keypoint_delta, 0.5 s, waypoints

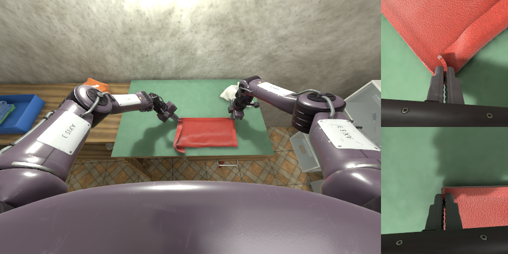R 254 723 479, 0 100 9, 3 9 -100, 3. L -78 730 471, 57 82 1, -68 49 -55, 3. Base. Head 0 60. Camera 759, 0 87 49, 100 0 0

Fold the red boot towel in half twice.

R501500500499501505500501496 L495497500488509490510493508 B500499500 E500500
